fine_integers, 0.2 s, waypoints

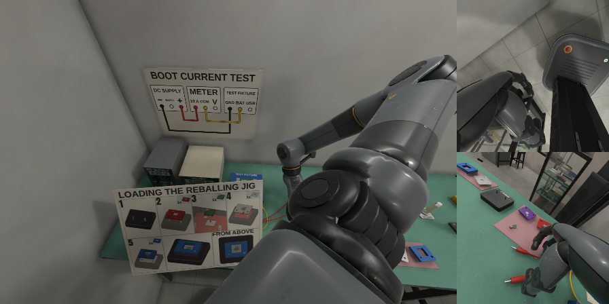R 179 -497 834, -3 -21 -98, -79 60 -11, 23, tips 17 18 108, 26 72 109, 6 44 75, -13 41 67. L 102 225 724, -66 -65 -39, 0 -52 85, 29, tips 17 -15 108, 27 -77 109, 6 -44 75, -13 -40 67. Base. Head -43 45. Camera 110 -56 1447, 52 -49 -70, -68 -73 0
17950,-49744,83399,13186,-27043,2753,2293,1708,1844,10777,2623,7172,10919,560,4401,7464,-1314,4066,6659,10185,22520,72411,20132,-4179,-7534,2862,1739,-1522,10833,2673,-7702,10940,560,-4364,7489,-1312,-4043,6658,0,0,0,-7491,7773

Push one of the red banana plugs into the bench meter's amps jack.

16036,-49050,83278,11659,-27726,2056,1640,1708,2244,10777,2523,6672,10919,560,4421,7512,-1334,4064,6670,10194,22515,72414,20135,-4179,-7530,2895,1746,-1493,10856,2672,-7729,10919,560,-4374,7491,-1311,-4031,6664,-1,0,1,-7472,7771
